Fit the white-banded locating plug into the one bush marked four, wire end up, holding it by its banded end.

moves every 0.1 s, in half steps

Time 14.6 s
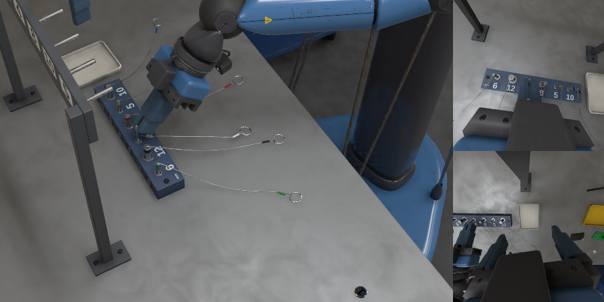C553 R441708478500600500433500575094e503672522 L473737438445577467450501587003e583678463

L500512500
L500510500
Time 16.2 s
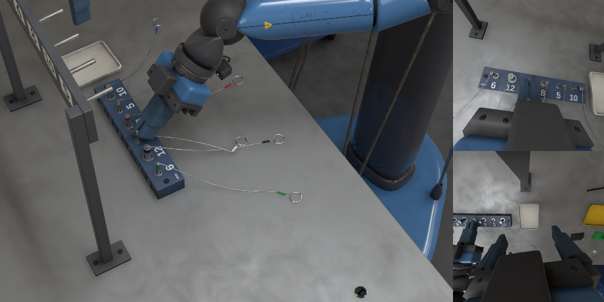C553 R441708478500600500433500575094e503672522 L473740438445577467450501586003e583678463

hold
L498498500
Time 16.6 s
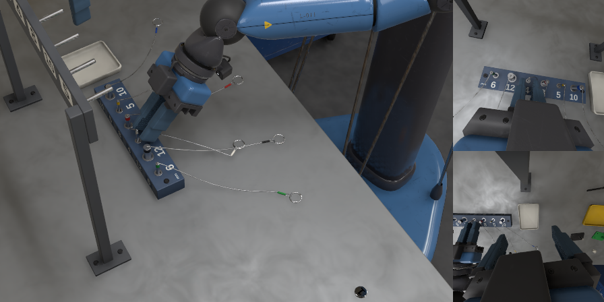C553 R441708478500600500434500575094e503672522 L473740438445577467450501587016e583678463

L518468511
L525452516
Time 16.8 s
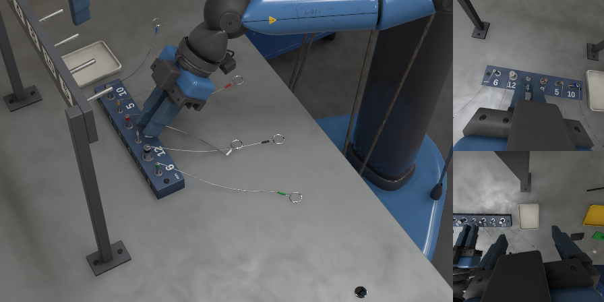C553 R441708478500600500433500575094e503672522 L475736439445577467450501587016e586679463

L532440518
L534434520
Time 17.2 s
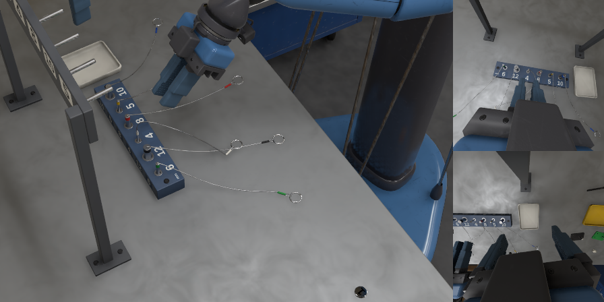C553 R441708478500600500433500575094e503672522 L482723443445577467450501587016e594681464

L514474508
hold
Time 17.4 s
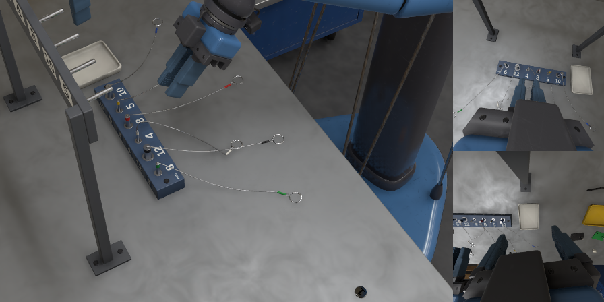C553 R441708478500600500433500575094e503672522 L484720444445577467450501587016e596681465

L500498500
hold
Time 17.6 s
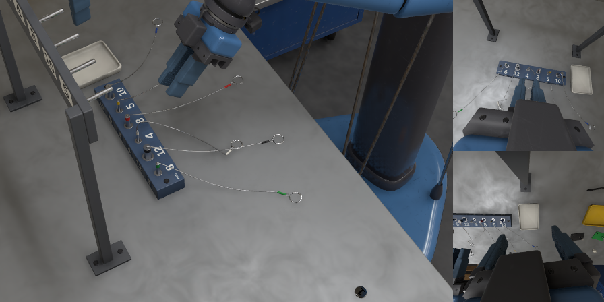C553 R441708478500600500433500575094e503672522 L484720444445577467450501587016e596681465

L500498500
hold
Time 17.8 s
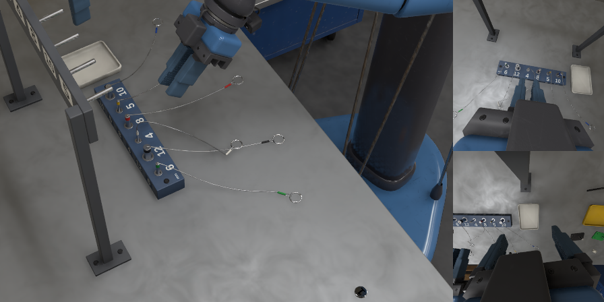C553 R441708478500600500433500575094e503672522 L484720444445577467450501587016e596681465

hold
hold
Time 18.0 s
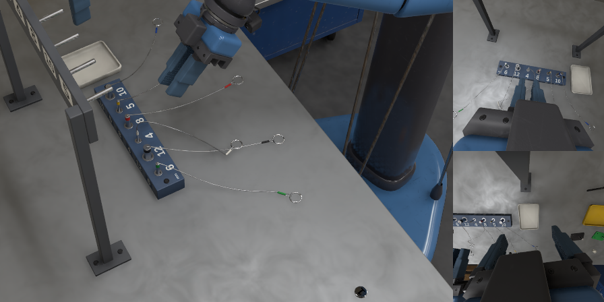C553 R441708478500600500433500575094e503672522 L484720444445577467450501587016e596681465

hold
hold
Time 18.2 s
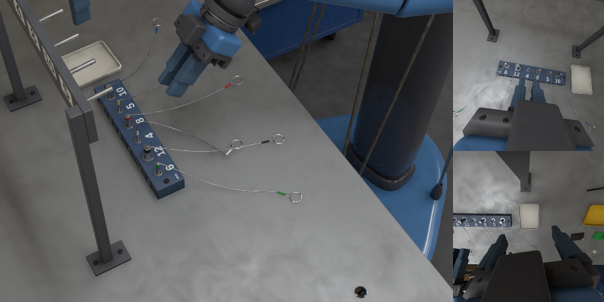C553 R441708478500600500433500575094e503672522 L484720444445577467450501587016e596681465

done
